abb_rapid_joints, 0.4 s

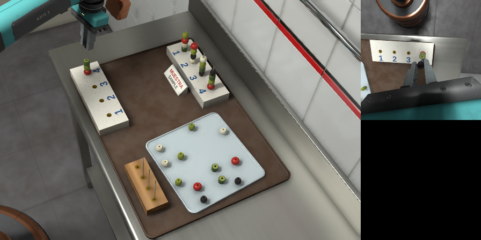R joints -8 3 87 2 102 8, 633 87 166, -21 0 -98, 0 100 0, 17. Camera 109 -810 1132, 44 42 -79, 74 -67 5
MoveAbsJ [-8.0,2.7,87.3,1.7,101.8,8.3], vmax, fine, tool0;
g_MoveTo 17.0;

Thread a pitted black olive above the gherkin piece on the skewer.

MoveAbsJ [-8.3,1.8,89.1,1.8,100.9,8.6], vmax, fine, tool0;
g_MoveTo 15.5;
